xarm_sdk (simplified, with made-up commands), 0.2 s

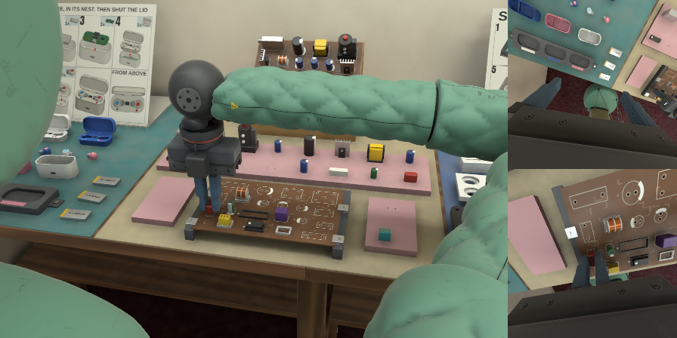R 622 -34 867, 0 0 -100, -13 -99 0, 11. L 680 293 1086, 0 0 -100, 0 -100 0, 110. Camera -57 -213 1350, 85 12 -52, 12 -99 -4
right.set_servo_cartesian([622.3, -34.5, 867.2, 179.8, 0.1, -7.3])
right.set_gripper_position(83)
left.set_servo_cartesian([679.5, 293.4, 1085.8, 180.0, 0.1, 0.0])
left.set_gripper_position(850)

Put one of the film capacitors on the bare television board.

right.set_servo_cartesian([622.4, -34.3, 864.3, 179.8, 0.0, -7.3])
right.set_gripper_position(3)
left.set_servo_cartesian([679.6, 293.5, 1085.7, 179.9, 0.2, 0.0])
